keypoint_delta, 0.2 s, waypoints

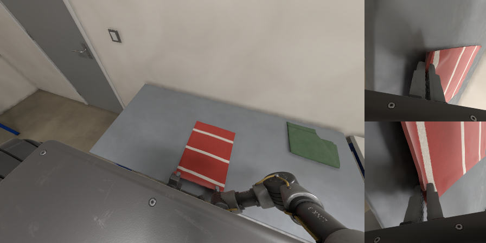R 190 803 113, 25 67 70, 22 -74 63, 7. L -23 803 190, 25 67 70, 23 -74 63, 3. Base. Head 20 54. Camera 1626, 0 81 58, 100 0 0

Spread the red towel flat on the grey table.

R500499500499505496501496504 L500499500503489510497511491 B500500500 E499500
